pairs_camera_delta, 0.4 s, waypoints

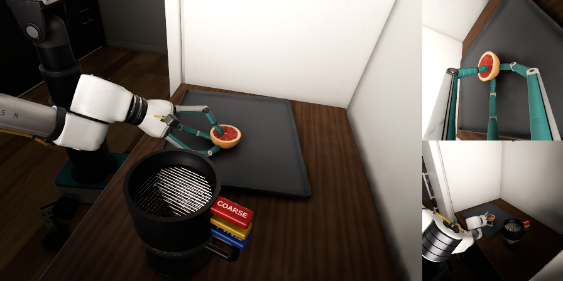R 11 -6 656, 77 26 58, -54 75 38, 30, tips 0 -19 199, 21 12 200, -18 12 200. Base. Camera 440, 5 -77 -63

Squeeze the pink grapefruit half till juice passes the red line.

position x=+0 y=+0 z=+0 grip=-14 thumb thumb_x=+0 thumb_y=+14 thumb_z=-4 index index_x=-18 index_y=-10 index_z=-6 middle middle_x=+17 middle_y=-11 middle_z=-6 | base forward=+0 left=+0 turn_left=+0.0
